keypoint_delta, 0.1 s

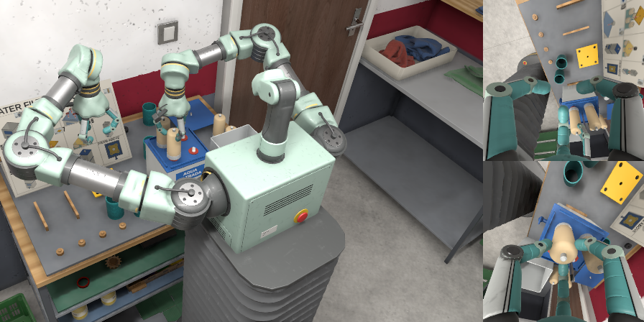R -108 984 1153, 0 100 0, -51 0 86, 40, tips 0 -28 146, 24 14 146, -24 14 146. L -319 907 1024, 0 100 0, -76 0 65, 43, tips 0 30 132, 26 -15 132, -26 -15 132. Base. Camera 2065, 7 68 73, 99 -11 0

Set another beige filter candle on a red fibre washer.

R500503500493500513509501488t500512496i485492494m514491494 L500500500t500500500i500500500m500500500 B500500500
